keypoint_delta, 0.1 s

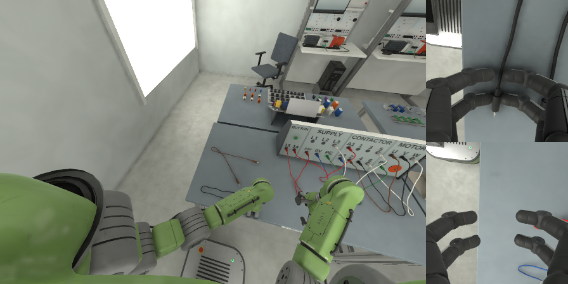R 409 696 168, 0 100 0, 12 1 99, 46, tips 19 -31 131, 18 31 131, -18 31 131, -18 -31 131. L 200 821 220, 0 100 0, 14 0 99, 9, tips 18 14 130, 18 -11 130, -18 -13 130, -18 13 130. Base. Head 14 50. Camera 1669, 0 77 64, 100 0 0

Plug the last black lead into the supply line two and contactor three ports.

R500501501t500500500i500499500m500499500r500500500 L500497501499499491501499508t500495496i500515492m500517492r500483492 B500500500
